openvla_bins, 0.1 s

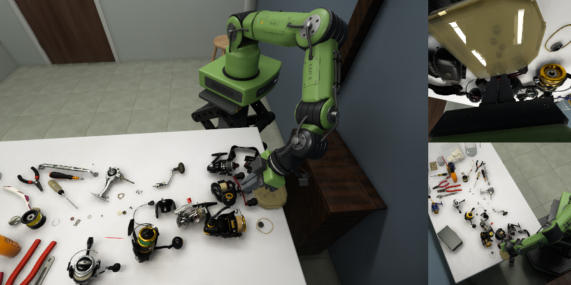R 97 128 635, -53 55 64, -4 74 -67, 8. Camera 587, 0 -67 -74

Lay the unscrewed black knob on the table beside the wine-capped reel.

128 124 126 128 128 128 0
